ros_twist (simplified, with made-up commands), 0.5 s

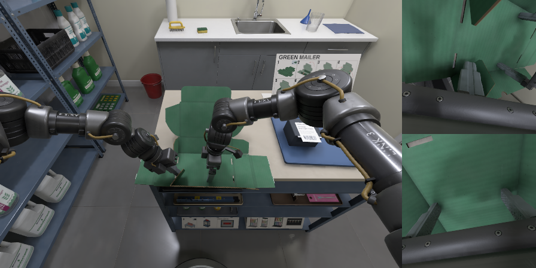R 508 -36 896, 1 12 -99, -100 4 0, 110. L 468 93 921, 0 -50 -87, -3 -87 50, 0. Base. Head 0 48. Camera 126 0 1521, 67 0 -74, 0 -100 0

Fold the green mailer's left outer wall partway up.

right_twist: {linear: {x: 0.000, y: 0.000, z: 0.000}, angular: {x: 0.00, y: 0.00, z: 0.00}}
right_gripper: {position: 0.110}
left_twist: {linear: {x: -0.103, y: 0.111, z: -0.005}, angular: {x: 0.07, y: -0.44, z: 0.24}}
left_gripper: {position: 0.000}
cmd_vel: {linear: {x: 0.000, y: 0.000}, angular: {z: 0.000}}
head: {pan: 0.00, tilt: 0.00}
